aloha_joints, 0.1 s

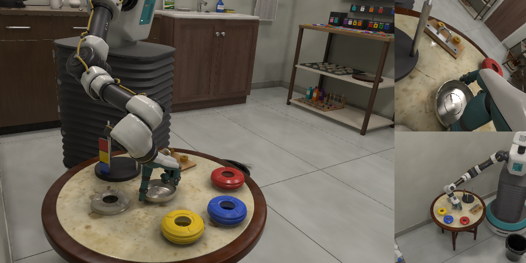R joints 32 49 58 84 -88 -96, 438 -511 527, 0 1 -100, 34 94 1, 96, tips 15 -12 123, 24 105 124, 7 107 125, -10 40 66, -21 39 59. Torso joints 138. Base. Camera 791 -1237 1030, -30 87 -38, 93 35 6
[0.565, 0.853, 1.011, 1.466, -1.539, -1.680, 1.00, 0.015, -0.012, 0.123, 0.024, 0.105, 0.124, 0.007, 0.107, 0.125, -0.010, 0.040, 0.066, -0.021, 0.039, 0.059, 0.138, 0.000, 0.000, 0.000]

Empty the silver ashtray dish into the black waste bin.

[0.567, 0.852, 1.007, 1.464, -1.540, -1.683, 0.83, 0.015, 0.000, 0.124, 0.024, 0.092, 0.125, 0.007, 0.094, 0.125, -0.010, 0.040, 0.065, -0.021, 0.039, 0.059, 0.138, 0.000, 0.000, 0.000]
